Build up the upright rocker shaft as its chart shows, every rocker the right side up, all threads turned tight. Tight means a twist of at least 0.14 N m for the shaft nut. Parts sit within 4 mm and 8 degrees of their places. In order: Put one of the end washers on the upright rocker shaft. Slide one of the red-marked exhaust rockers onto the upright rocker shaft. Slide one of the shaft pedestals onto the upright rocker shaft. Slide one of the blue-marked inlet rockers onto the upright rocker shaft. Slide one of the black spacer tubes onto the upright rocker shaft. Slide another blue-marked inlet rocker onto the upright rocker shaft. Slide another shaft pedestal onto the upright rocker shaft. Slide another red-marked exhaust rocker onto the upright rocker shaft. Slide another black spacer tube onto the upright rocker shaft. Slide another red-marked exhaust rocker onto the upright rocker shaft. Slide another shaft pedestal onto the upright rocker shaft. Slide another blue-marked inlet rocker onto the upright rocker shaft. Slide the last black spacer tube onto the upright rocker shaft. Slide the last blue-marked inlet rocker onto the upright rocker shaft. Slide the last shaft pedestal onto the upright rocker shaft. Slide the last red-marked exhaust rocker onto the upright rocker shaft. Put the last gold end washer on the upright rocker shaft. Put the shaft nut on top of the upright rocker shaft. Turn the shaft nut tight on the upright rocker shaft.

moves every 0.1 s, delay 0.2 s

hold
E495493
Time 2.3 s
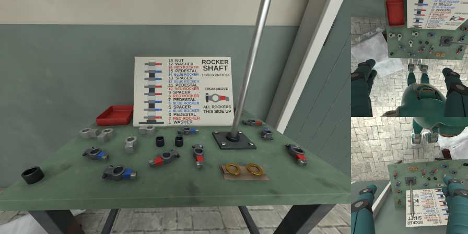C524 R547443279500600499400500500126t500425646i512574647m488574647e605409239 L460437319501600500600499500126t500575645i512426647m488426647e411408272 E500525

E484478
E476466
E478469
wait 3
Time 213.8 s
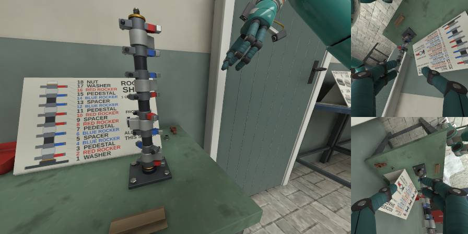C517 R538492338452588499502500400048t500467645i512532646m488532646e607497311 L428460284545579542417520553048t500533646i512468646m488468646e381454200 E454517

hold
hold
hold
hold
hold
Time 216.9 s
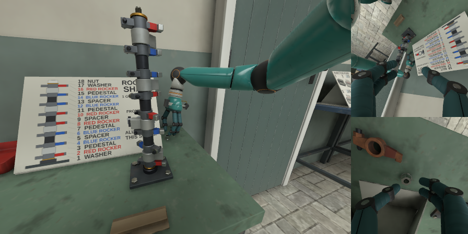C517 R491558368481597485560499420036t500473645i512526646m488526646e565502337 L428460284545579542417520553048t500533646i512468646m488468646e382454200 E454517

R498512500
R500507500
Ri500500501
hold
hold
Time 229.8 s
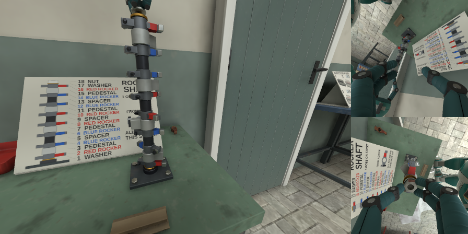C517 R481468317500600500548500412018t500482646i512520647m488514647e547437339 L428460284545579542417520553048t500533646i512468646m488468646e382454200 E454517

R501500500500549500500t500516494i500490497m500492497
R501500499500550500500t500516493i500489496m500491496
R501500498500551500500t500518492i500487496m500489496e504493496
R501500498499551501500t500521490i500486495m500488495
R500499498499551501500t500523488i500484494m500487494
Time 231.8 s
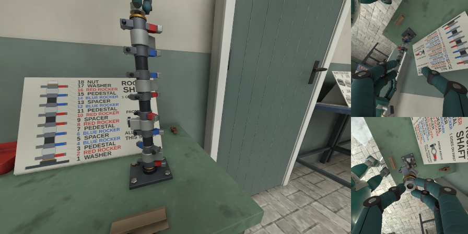C517 R482469317501600500518500598011t500485645i512517646m488510645e552426333 L428460284545579542417520553048t500533646i512468646m488468646e381454200 E454517

R494499504501543502500
R494499505500534502500
R495499505500525501500
R496499505501514501500
hold
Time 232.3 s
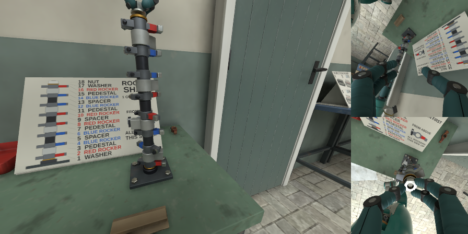C517 R481469316501600499578500562011t500485645i512517646m488510645e552425332 L428460284545579542417520553048t500533646i512468646m488468646e381454200 E454517

R496499506
hold
R499501501500500500500
hold
hold
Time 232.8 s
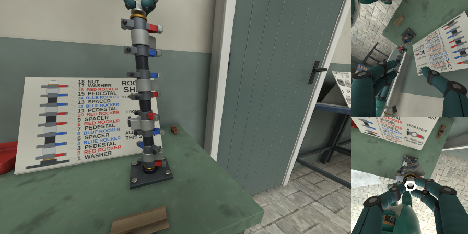C517 R481469316501600500581499558010t500486645i512518646m488509645e552425332 L428460284545579542417520553048t500533646i512468646m488468646e382454200 E454517

R500500503t500522488i500478491m500497499
Rt500521489m500499500
R500500501500500500500
hold
hold
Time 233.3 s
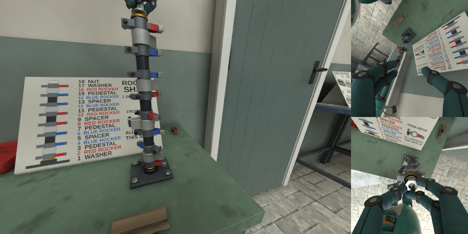C517 R481469316501600500581499558004t500488644i512519647m488499640e552424331 L428460284545579542417520553048t500533646i512468646m488468646e382454200 E454517

hold
hold
R500500500500500500500
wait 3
R499499504500499501500t500513493i500484494m500501500
R499499507500498501500t500503499i500496499m500501500
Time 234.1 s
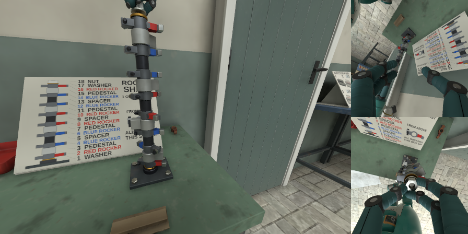C517 R481469315502600500582499558004t500488644i512520647m488499640e552424331 L428460284545579542417520553048t500533646i512468646m488468646e382454200 E454517

R499499507500498501500t500499500i500501500
R498499507500497501500t500499500i500503500m500503501
R498500506500489501500t500498499i500504500m500506502
R498500506501480501500t500495499i500506500m500512503
R498500506501469500500t500489500i500507500m500522506
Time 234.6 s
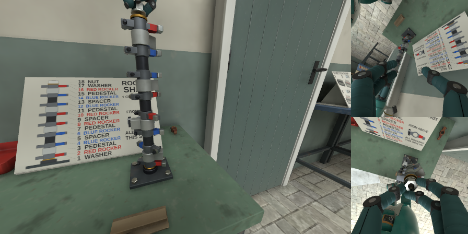C517 R481468316501600499576500566008t500484645i512522647m488497638e552425332 L428460284545579542417520553048t500533646i512468646m488468646e382454200 E454517

R497499506501460500500t500491501i500503500m500528509
R496500506500454500500i500499500m500535509e498503502
R495502506500449500500m500538508e498503502
R496504503500447500500m500533505
R499501500500448500500m500503501
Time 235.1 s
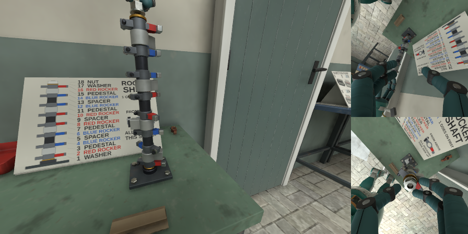C517 R481468317500600500510500600035t500475646i512526647m488528647e551427333 L428460284545579542417520553048t500533646i512468646m488468646e382454200 E454517

R501499499500448500500m500488500
R501499499500448500500m500485499e499504502
R500500500500448500500
R500500500501448500500
R500500500501448500500
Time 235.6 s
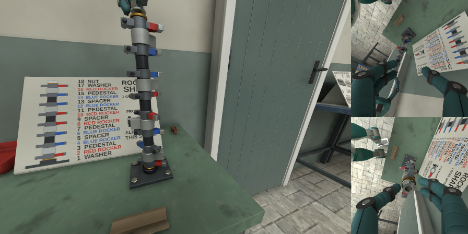C517 R481468317500600500422500562034t500474646i512525647m488526647e550430335 L428460284545579542417520553048t500533646i512468646m488468646e382453200 E454517

R500500500500448499500e497503502
R500500500500448499500
R500500500500448500500
R500501500500448500500
R500501500501448500500e497504502
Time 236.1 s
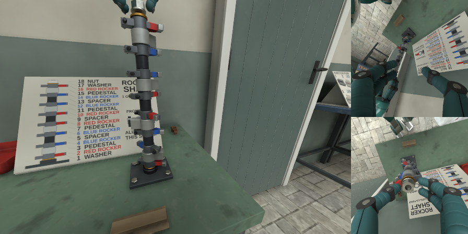C517 R481468317499600500405499469033t500474646i512525647m488525647e549433337 L428460284545579542417520553048t500533646i512468646m488468646e382453200 E454517

R500500500501448499500
R500499500500448499500
R499500500500448500500e497506503
R500501500500448500500
R500500500500448500500e497504502
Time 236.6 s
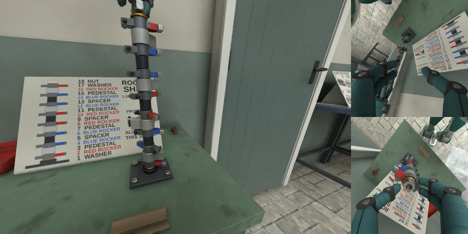C517 R481468317500600500474500404033t500474646i512525647m488525647e547436338 L428460284545579542417520553048t500533646i512468646m488468646e382453200 E454517

R500500500500448500500
R500500500501448500500e498502501
R500501500501449500500e500498499
R500500500501452500500
R500500500500456499500
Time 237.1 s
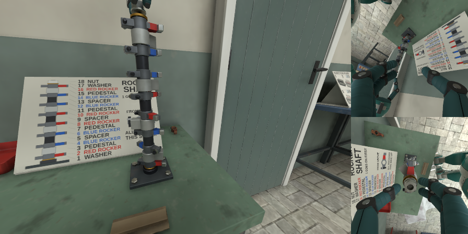C517 R481468317500600500566500425033t500474646i512525647m488525647e546438339 L428460284545579542417520553048t500533646i512468646m488468646e382454200 E454517

R500500500500465499500
R500500500500475500500e500502501
R500500500500486500500
hold
hold
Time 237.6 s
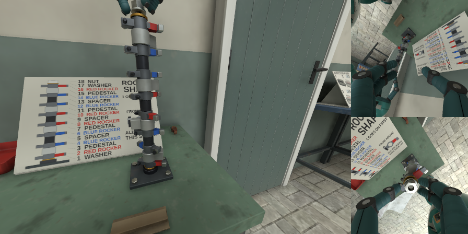C517 R481468317500600500596499473033t500474646i512525647m488525647e545440340 L428460284545579542417520553048t500533646i512468646m488468646e382454200 E454517

R500500500500502500500t500505500i500496500m500496500
R500500499500503500500i500495500m500495500
Rt500505500i500495500m500495500
Rt500505500i500495500m500495500
Rt500505500i500495500m500495500
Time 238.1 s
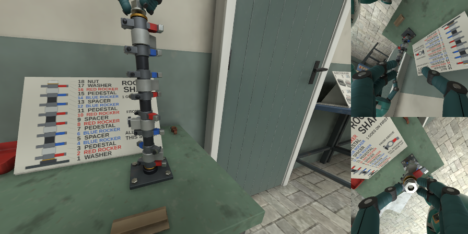C517 R481468317501600500596499471025t500479646i512521647m488521647e545440340 L428460284545579542417520553048t500533646i512468646m488468646e382454200 E454517

Rt500505500i500495500m500495500
Rt500505500i500499500m500495500
R500500500500502500500t500500499m500495500
R500500500500510500500t500502499i500497499m500499500
R500500500500520500500t500512496i500490497m500492497
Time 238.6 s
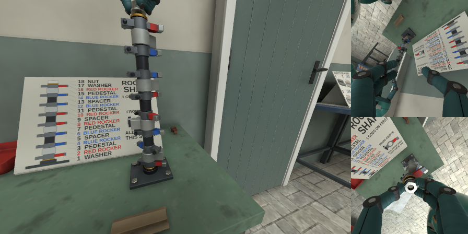C517 R481468317501600500595499470016t500483646i512518647m488516647e545440340 L428460284545579542417520553048t500533646i512468646m488468646e382454200 E454517

R500500500500532501500t500521491i500483494m500485494
R500500500500540501500t500526486i500479491m500480490e505494497
R501500500500546500500t500525487
R501500500500551500500t500525487i500478491m500481491
R501500500500553500500e505493497
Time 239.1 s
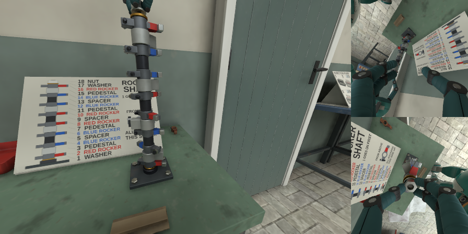C517 R481468317500600500567500425013t500485645i512517647m488514647e546438339 L428460284545579542417520553048t500533646i512468646m488468646e382453200 E454517

R501499499500553501500
R501499499500552501500
R501500498500552500500e504493496
R500499498500553500500
R500499497500553500500
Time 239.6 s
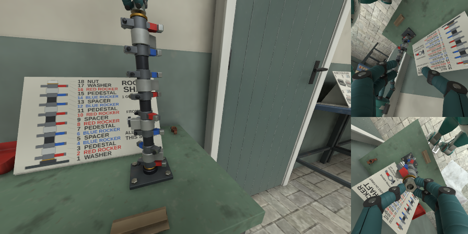C517 R481469318500600500464500407013t500485645i512516647m488513646e549434337 L428460284545579542417520553048t500533646i512468646m488468646e382454199 E454517

R500499497500552501500
R499499497500552501500e503493496
R498499497500552500500
R498499496500552500500
R497499497500553501500e501492496
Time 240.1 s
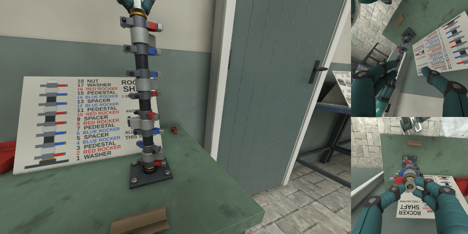C517 R481468318500600500402500480012t500485645i512516647m488513646e550431335 L428460284545579542417520553048t500533646i512468646m488468646e381453200 E454517

R497499497500553501500
R496499497499552501500
R495499498499552501500
R495499498500553501500e500493496
R495499498500553501500e501491495
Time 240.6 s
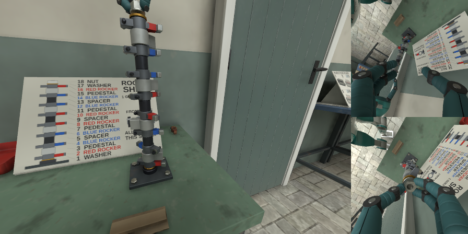C517 R482469318500600500430500571012t500484645i512516647m488512646e551429334 L428460284545579542417520553048t500533646i512468646m488468646e381454200 E454517

R495499499500552501500e500493496
R494499500500552501500e500493496
R494499501500553502500e499498499
R495499501500552502500e499501501
R495499502500549502500
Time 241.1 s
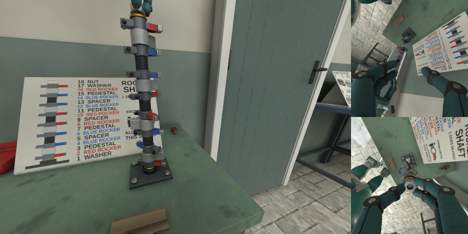C517 R482469317501600501522499597013t500485645i512516647m488513646e552426332 L428460284545579542417520553048t500533646i512468646m488468646e381454200 E454517

R495499503500545501500
R496499503500536501500
R496499503500526502500
R497499503500514502500
hold
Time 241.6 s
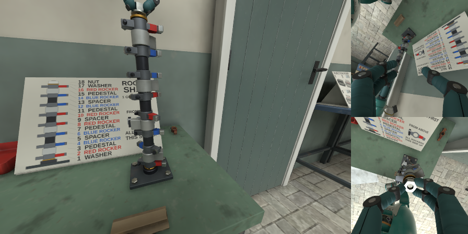C517 R481469316501600500582499557013t500485645i512516647m488513646e552425332 L428460284545579542417520553048t500533646i512468646m488468646e382454200 E454517

hold
R499500501500500500500
hold
hold
hold
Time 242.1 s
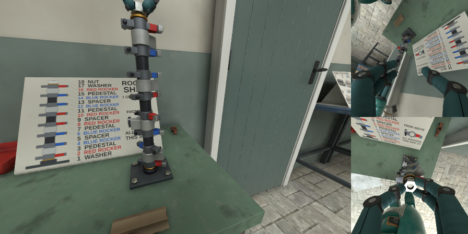C517 R481469316501600500585499553012t500485645i512517647m488513646e552425332 L428460284545579542417520553048t500533646i512468646m488468646e382454200 E454517

R500500500500500500500
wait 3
R500500501t500524488m500484492
R499500502500499501500t500512495i500489496m500492497
R498499504500498502500t500499500i500501500m500501500
R498499504500498502500t500498500i500502500m500502500
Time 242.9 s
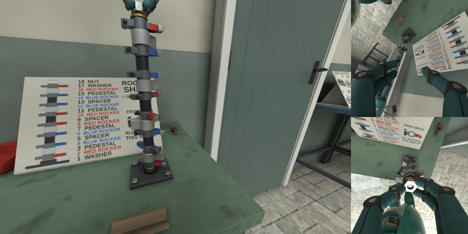C517 R481469316502600500585498553012t500485645i512517647m488513646e552425332 L428460284545579542417520553048t500533646i512468646m488468646e382454200 E454517

R498500503500497501500t500498500i500503500m500503500
R498500503500489500500t500497500i500504500m500503500
R499500502501479500500t500492500i500508500m500509500
R500500501501469500500t500492499i500505499m500510499
R500500500500461500500t500495500m500507500
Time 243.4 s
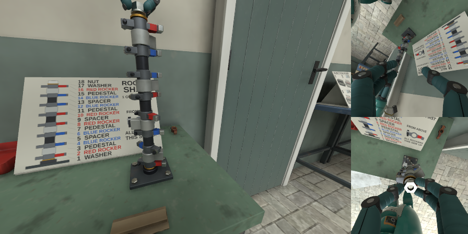C517 R481469317500600500577500564022t500480646i512521647m488517647e552426332 L428460284545579542417520553048t500533646i512468646m488468646e382454200 E454517

R500500500500454500500m500503500e499503502
R500500500500450500500
R500501499500448499500m500499500
R500501500500448499500
R500500500500448500500e499504502
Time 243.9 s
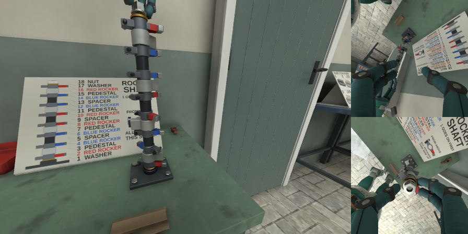C517 R481469317500600500506500600034t500474646i512525646m488525646e551429334 L428460284545579542417520553048t500533646i512468646m488468646e382454200 E454517

R500500500500448500500
R500499499501448500500
R500500500501448500500
R500500500500448499500e499503502
R500500500500448499500
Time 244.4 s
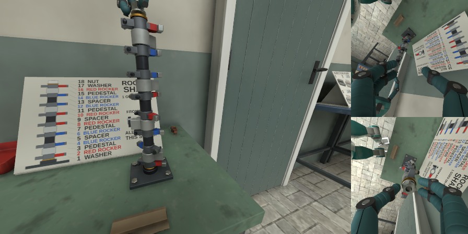C517 R481469317499600501420499560033t500474646i512525646m488524646e550432336 L428460284545579542417520553048t500533646i512468646m488468646e382454200 E454517

R500500500500448500500
R500501500500448500500
R500500500500448500500e498504502
R500500500501448499500
R500500500501448500500
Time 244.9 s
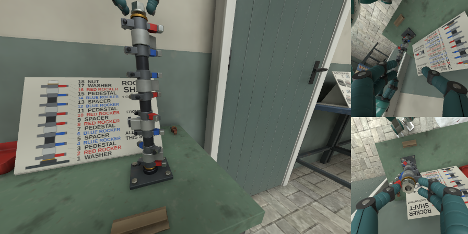C517 R481469317499600500406499466033t500474646i512525646m488524646e549434337 L428460284545579542417520553048t500533646i512468646m488468646e382454200 E454517

R500500500500448500500
R500500500500448499500e497504502
R500500500501448499500
R500500500500448500500
R500500500500448500500
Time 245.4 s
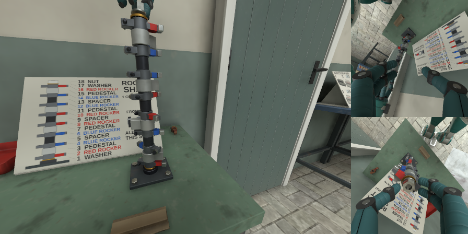C517 R481469317500600500477500403033t500474646i512525646m488524646e547437339 L428460284545579542417520553048t500533646i512468646m488468646e382454200 E454517

R500500501501448500500e500500500
R500500500501449500500e501496498
R500500499500452500500
R500501500500456499500e500498499
R500500501500465499500
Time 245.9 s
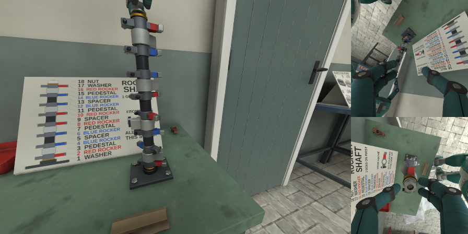C517 R481469317500600500568500427033t500474646i512525646m488524646e546439340 L428460284545579542417520553048t500533646i512468646m488468646e382454200 E454517

R500499500500475500500
R500500500500486500500
hold
hold
R500500500500502500500t500505500i500496500m500496500
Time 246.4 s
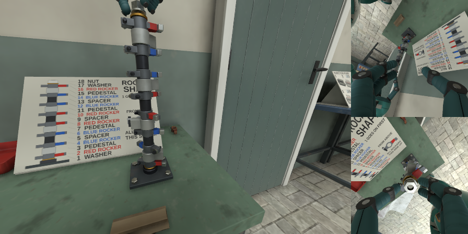C517 R481469317501600500595499467033t500474646i512525646m488524646e546439339 L428460284545579542417520553048t500533646i512468646m488468646e382453200 E454517

R500500500500503500500t500506500
R500500500500503500500t500506500i500495500m500496500
Rt500506500i500495500m500496500
Rt500506500i500495500m500496500
Rt500506499i500495500m500496500
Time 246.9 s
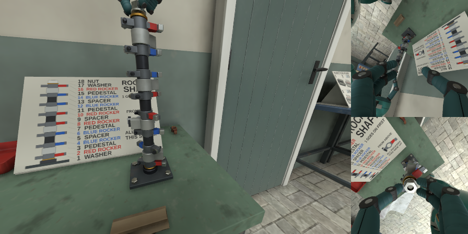C517 R481469317501600500593499464023t500480646i512520646m488520646e546439339 L428460284545579542417520553048t500533646i512468646m488468646e382453200 E454517

Rt500500499i500495500m500496500
R500500500500501500500i500501500m500496500
R500500500500509501500m500495500
R500500500500520501500t500511496i500493497m500495498e504495498
R500500500500531500500t500520492i500485495m500488495
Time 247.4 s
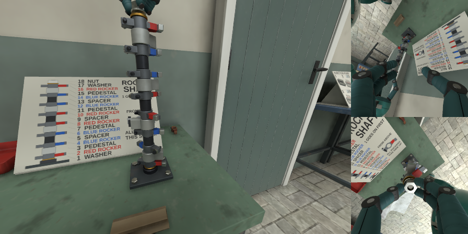C517 R481469317501600500592499462018t500481646i512517647m488516647e546439339 L428460284545579542417520553048t500533646i512468646m488468646e382454200 E454517

R500500500500540500500t500520492i500485495m500487494
R500500500500546500500e503494497
R500500499500550500500i500485494m500487494
R500500499500552501500i500484494m500486494
R500500499500552501500t500522490i500483493m500485493e504494497
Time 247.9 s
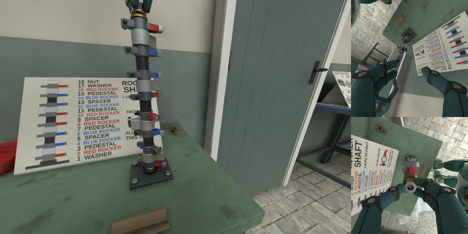C517 R481469317500600500546500411015t500483645i512516647m488515647e548436338 L428461284545579542417520553048t500533646i512468646m488468646e382454199 E454517

R499500499500552501500t500524488i500481492m500483492
R499500498499552501500t500525488i500480492m500482492
R499500498499552501500e503494496
R499500498500552500500m500483492
R498500498500552500500
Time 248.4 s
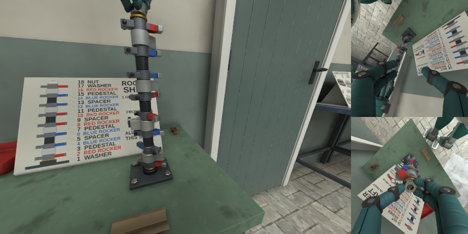C517 R481469318500600499450499413015t500483645i512516646m488514646e550433336 L428461284545579542417520553048t500533646i512468646m488468646e382454199 E454517

R498500498500552500500e502492496
R497500498500552501500
R497500498500552501500
R497500498500552501500
R496500499500552500500e500493496
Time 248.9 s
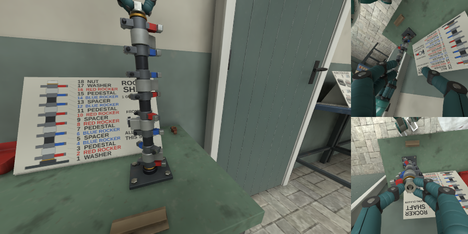C517 R481469318500600500400500494015t500483645i512515647m488514646e551430335 L428460284545579542417520553048t500533646i512468646m488468646e382454200 E454517

R496500499500552500500e500492496
R496500499500552501500e501494497
R496500500500552501500e501495497
R496500500500552501500e500494496
R496500501500552501500e500496497
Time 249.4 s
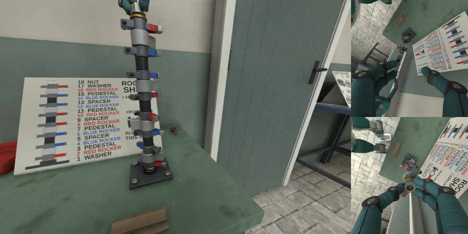C517 R482469317500600500440500580015t500483645i512515647m488514646e552427333 L428460284545579542417520553048t500533646i512468646m488468646e382454200 E454517

R496500501500552501500e498501501
R496500501500552501500e498500501
R497500502500551501500e500496498
R497500502500548501500
R499500501500544501500
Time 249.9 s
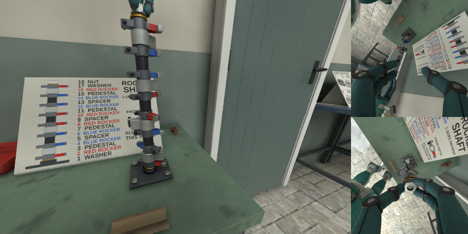C517 R481469317500600501533499594014t500484645i512514646m488515646e552426332 L428460284545579542417520553048t500533646i512468646m488468646e382454200 E454517

R499499501499535501500m500480491
R499499501499526500500
R499500500500514500500t500521490i500484493m500482492
Rt500524488i500482492m500480491
hold
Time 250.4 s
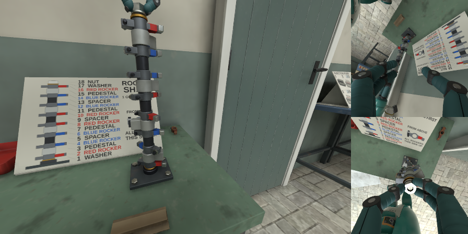C517 R481469317501600500584499554013t500484645i512514647m488516646e552425331 L428460284545579542417520553048t500533646i512468646m488468646e382454200 E454517

hold
Rt500512495i500491496m500489496
Rt500499500i500499500m500499500
R500499500500498500500t500498500i500501500m500501500
R500500501500496500500t500497500i500503500m500502500
R500500501499489500500t500497500i500504500m500503500
R500500500499480500500t500493500i500509500m500508500e501500500
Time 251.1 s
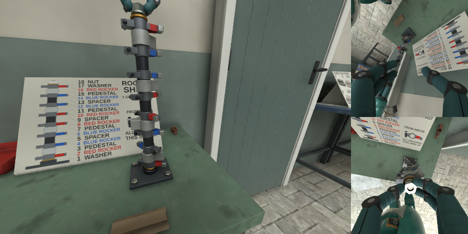C517 R481469317501600501584499555017t500482645i512515647m488518647e552425331 L428460284545579542417520553048t500533646i512468646m488468646e382454200 E454517

R500500500500470500500m500506500
R500500499501461500500
R500501500500454500500
R500500500500450500500t500499500e499504502
R500500500500448500500
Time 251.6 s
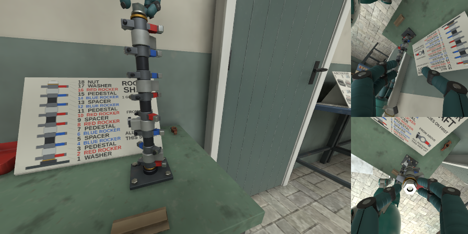C517 R481469317500600500544500590032t500475645i512524647m488524647e552427333 L428461284545579542417520553048t500533646i512468646m488468646e382454200 E454517

R500500500501448500500
R500500500501448499500
R500500500500448499500e498503502
R500500500500448500500
R500500500500448500500
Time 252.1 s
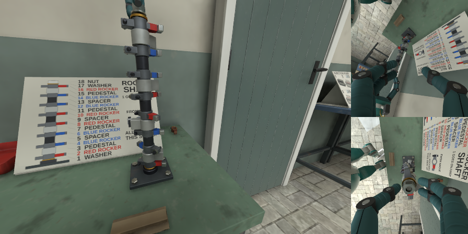C517 R481469317500600501450500586033t500474646i512524647m488525647e551429334 L428460284545579542417520553048t500533646i512468646m488468646e382454200 E454517

R500500500500448499500
R500500500500448499500e498503502
R500500500500448500500
R500500500500448500500
R500500500501448500500
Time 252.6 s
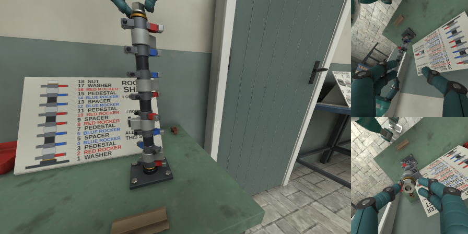C517 R481469317500600500400500505033t500474646i512524647m488525647e550432336 L428460284545579542417520553048t500533646i512468646m488468646e382454200 E454517

R500500500501448500500e498504502
R500500500500448499500
R500500500500448499500
R500501500500448500500
R500500500500448500500e498504502
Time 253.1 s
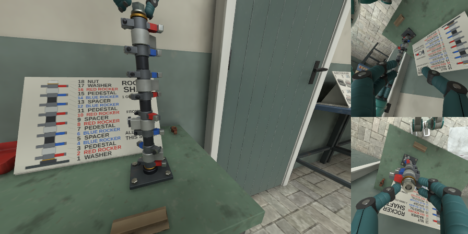C517 R481469317500600500441500419033t500474646i512524647m488525647e548435338 L428460284545579542417520553048t500533646i512468646m488468646e382454200 E454517

R500500500500448500500
R500500500501448500500
R500500500501448500500e496505502
R499500500500449499500
R500500500500452499500
